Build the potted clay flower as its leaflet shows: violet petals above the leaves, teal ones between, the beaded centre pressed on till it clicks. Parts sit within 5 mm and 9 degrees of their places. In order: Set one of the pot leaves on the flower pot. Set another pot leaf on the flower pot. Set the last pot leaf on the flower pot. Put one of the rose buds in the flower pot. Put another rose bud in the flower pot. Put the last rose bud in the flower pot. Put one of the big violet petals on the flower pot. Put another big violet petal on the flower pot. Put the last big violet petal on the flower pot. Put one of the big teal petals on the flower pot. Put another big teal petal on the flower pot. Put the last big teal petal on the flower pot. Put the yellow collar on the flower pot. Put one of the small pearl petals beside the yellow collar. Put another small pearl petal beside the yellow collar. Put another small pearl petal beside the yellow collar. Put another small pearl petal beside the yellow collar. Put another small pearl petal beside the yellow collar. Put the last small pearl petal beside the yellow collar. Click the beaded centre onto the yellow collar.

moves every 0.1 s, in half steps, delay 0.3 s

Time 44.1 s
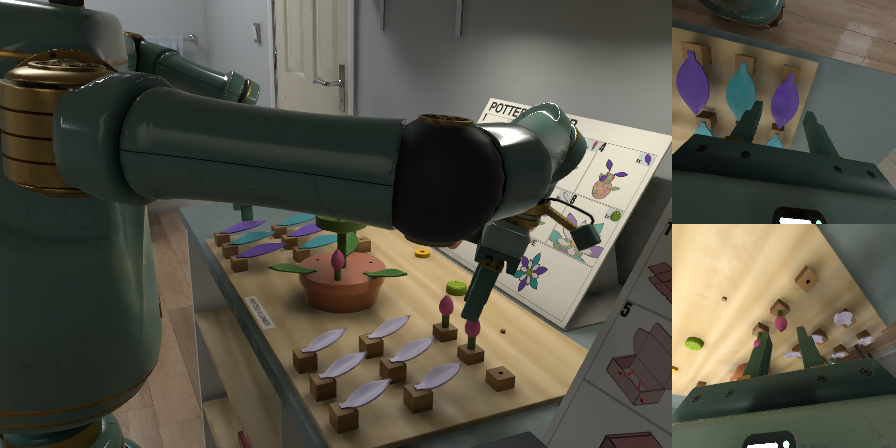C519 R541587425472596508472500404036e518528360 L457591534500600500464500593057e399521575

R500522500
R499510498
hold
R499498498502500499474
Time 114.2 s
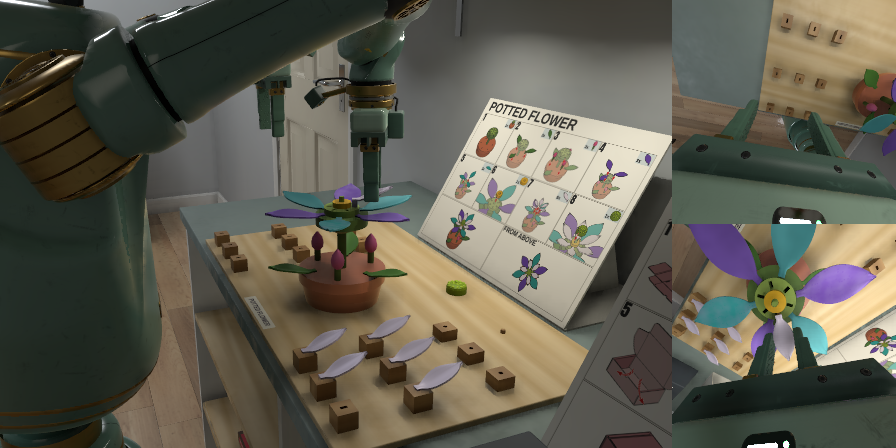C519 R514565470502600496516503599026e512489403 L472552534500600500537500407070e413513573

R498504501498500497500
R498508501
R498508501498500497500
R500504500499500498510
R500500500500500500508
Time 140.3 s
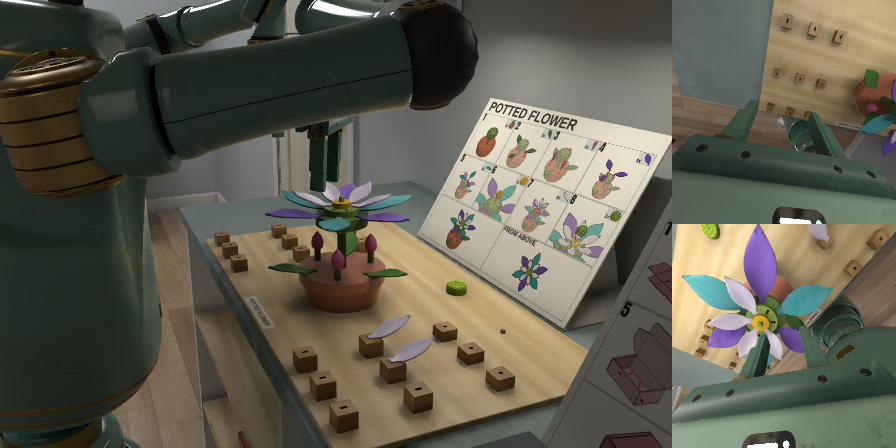C519 R499558460496600503450501413042e520506389 L472552534500600500537500407070e413513573

R542508423497600500500
R542510423497600500500
R542510423497600500500
R541514424498598501500
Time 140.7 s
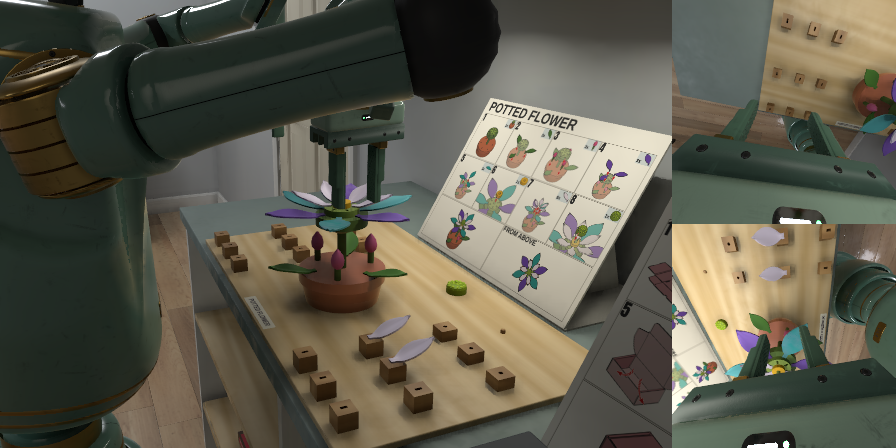C519 R508560445499600504408500460042e519503373 L472552534500600500537500407070e413513573

R539522426498598501500
R537544432497598502500
R531566442497598502500
R522590459498594501500
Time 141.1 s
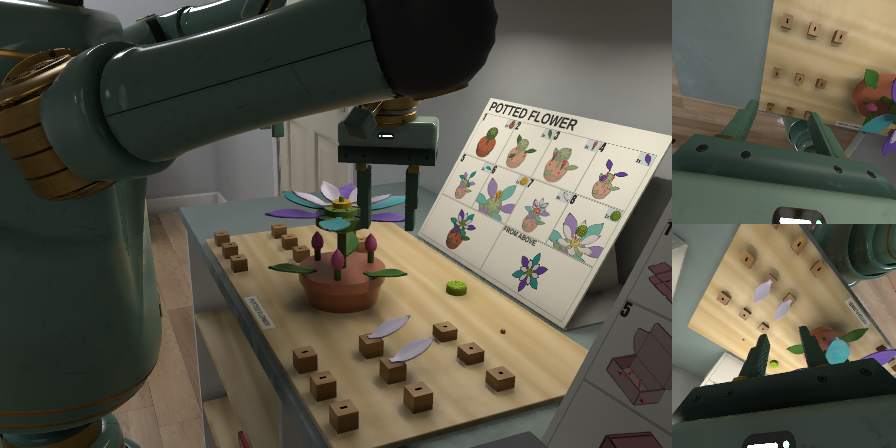C519 R518563427501600502408500539042e513501354 L472552534500600500537500407070e413513573

R510602477498584501500
R504592492500556500500
R499570498500526500500
R498536501
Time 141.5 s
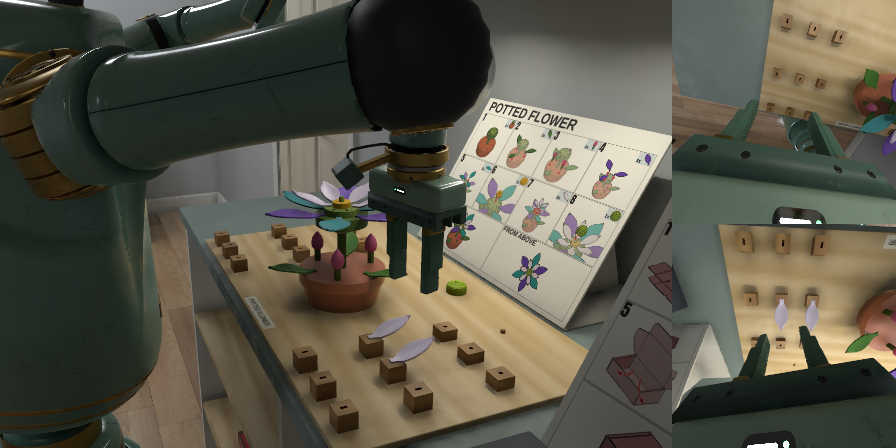C519 R522578418500600500447500585042e512505349 L472552534500600500537500407070e413513573

R498512501
R498500501502500499500
hold
hold
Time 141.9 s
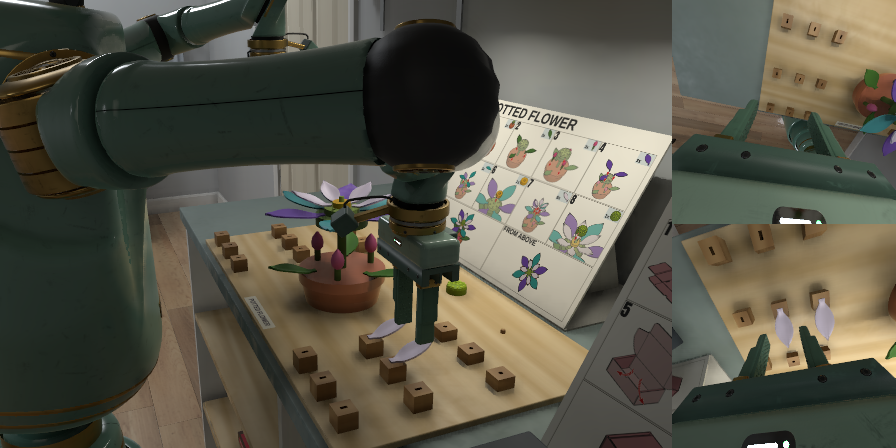C519 R523590418500600500464500593042e514512350 L472552534500600500537500407070e413513573

R500512500
R502528499
R500536497
R499532498
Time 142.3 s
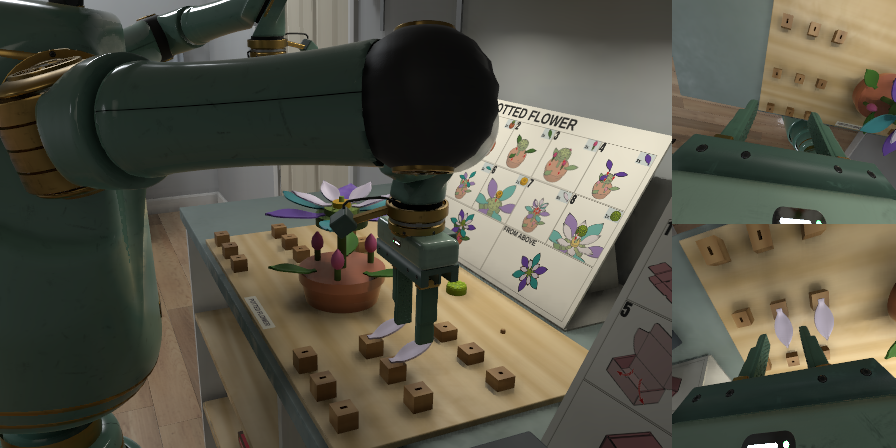C519 R522590418500600500464500593042e514512350 L472552534500600500537500407070e413513573

R500520500
hold
R498500501
R497498500500500500475
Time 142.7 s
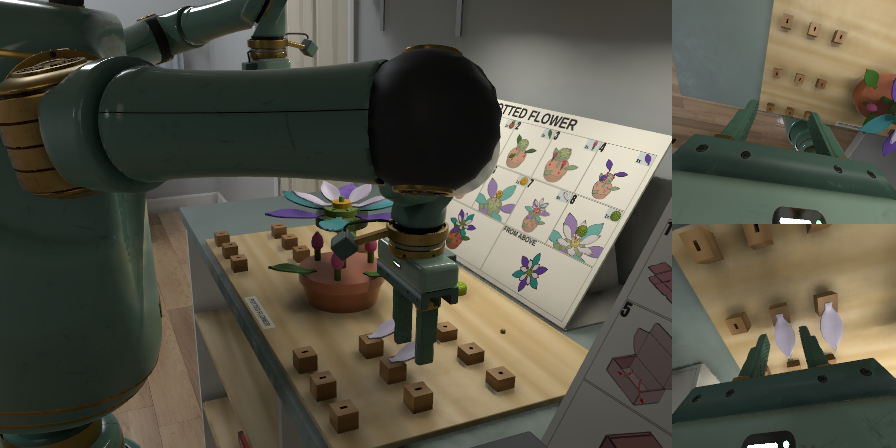C519 R523598418500600500464500593042e515516351 L472552534500600500537500407070e413513573

hold
hold
hold
hold
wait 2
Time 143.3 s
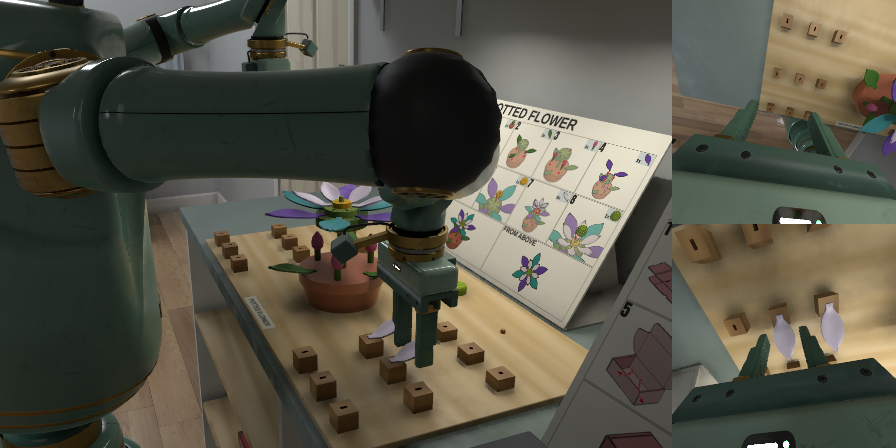C519 R523598418500600500464500593042e515516351 L472552534500600500537500407070e413513573

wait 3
R500482500
R500464500
R500454500
R498448501499494498500
